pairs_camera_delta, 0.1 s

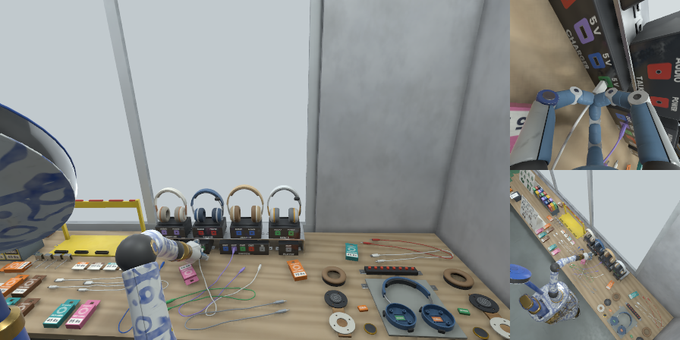R -248 377 1215, 20 32 93, 80 -60 3, 0, tips 0 -10 133, 5 3 131, -8 5 133. Base. Camera 784, -4 -94 -33

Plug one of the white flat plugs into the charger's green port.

position x=+0 y=-3 z=+3 rotation rx=+0.1 ry=+0.0 rz=+0.0 grip=+4 thumb thumb_x=+0 thumb_y=+17 thumb_z=-13 index index_x=-18 index_y=-10 index_z=-18 middle middle_x=+21 middle_y=-12 middle_z=-20
